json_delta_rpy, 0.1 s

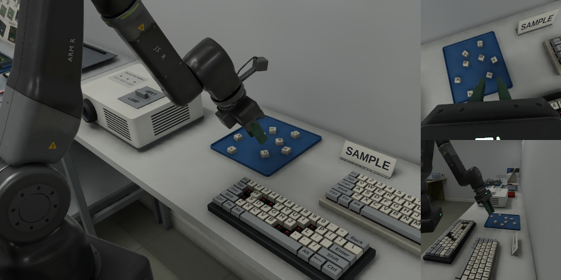R 519 -174 75, 41 -21 -89, -51 -86 -3, 26. Camera -225 -534 573, 72 46 -52, 49 -87 -10

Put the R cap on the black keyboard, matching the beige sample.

{"arm": {"position": {"x": 17.4, "y": 5.3, "z": -2.6}, "rotation": {"roll": -1.2, "pitch": -0.9, "yaw": -2.2}}}
